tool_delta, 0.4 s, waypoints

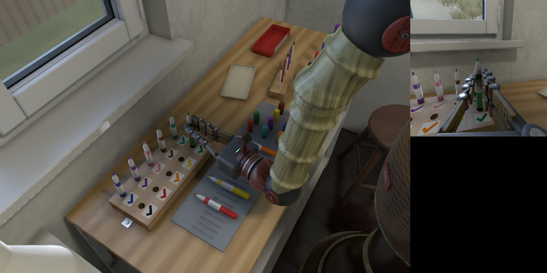R -67 631 578, -72 2 69, 69 -2 72, 14. Camera 755, -4 76 65, 100 6 0

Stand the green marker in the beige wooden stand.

R489501501500499500486
